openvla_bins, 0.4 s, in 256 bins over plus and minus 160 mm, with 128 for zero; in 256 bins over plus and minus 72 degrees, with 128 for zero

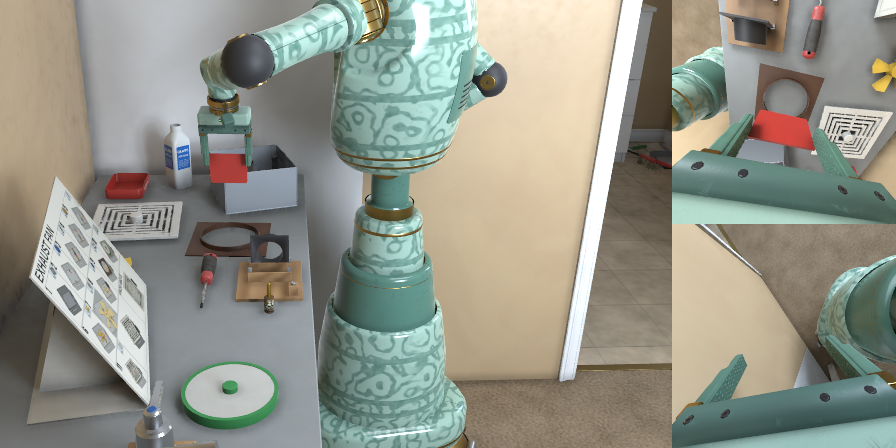R 212 -132 2194, 32 82 48, -31 57 -76, 110. L -244 -145 1706, -1 85 53, -100 -2 0, 83. Base. Camera 1579, 2 -91 -41

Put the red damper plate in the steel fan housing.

128 128 128 128 128 128 255 126 96 197 129 121 124 183 128 128 128
